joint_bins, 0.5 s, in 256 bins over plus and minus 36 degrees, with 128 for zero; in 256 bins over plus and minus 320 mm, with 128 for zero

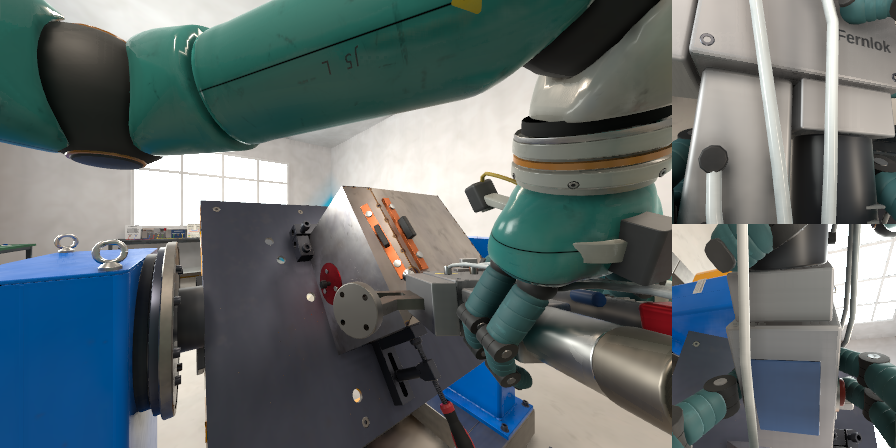R joints 97 80 -117 94 24 56 58, 479 -192 1005, 12 97 -22, 13 21 97, 54, tips 0 -29 146, 12 39 146, -12 45 146. L joints 101 17 -71 104 -117 86 25, 393 -162 995, 41 -24 -88, 6 -96 29, 71, tips 0 51 144, 12 -39 146, -12 -35 145. Torso joints 473. Base. Head 3 0. Camera 199 4 1097, 100 5 0, 5 -100 0

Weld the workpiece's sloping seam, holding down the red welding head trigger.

126 120 131 118 129 130 131 80 128 128 128 128 128 128 128 128 128 126 132 128 123 128 124 120 114 128 128 128 128 128 128 128 128 128 128 128 128 128 128 128
